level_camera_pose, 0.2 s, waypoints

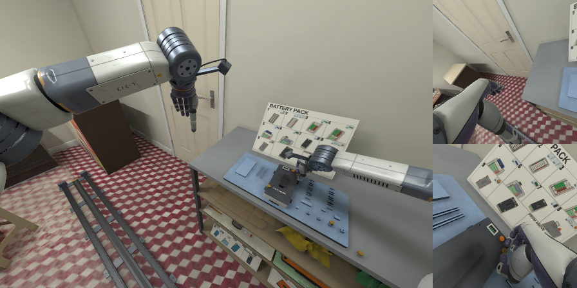R 384 518 468, 0 100 -1, 34 1 94, 8, tips 17 31 107, 18 63 108, 6 44 74, -10 40 64, -22 39 59. L -83 219 446, 0 100 0, 23 0 -97, 96, tips 15 12 123, 21 -106 124, 4 -106 125, -13 -107 122, -28 -104 102. Base. Camera 560, 0 58 81, 100 0 0
R596629367500600499534501594008t500500500i500500500m500500500r500500500l500500500 L479555362500600500523500403096t500500500i500500500m500500500r500500500l500500500 B500500500

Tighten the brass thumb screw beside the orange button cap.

R596630367500600499471501596008t499499500m500500501r500500502
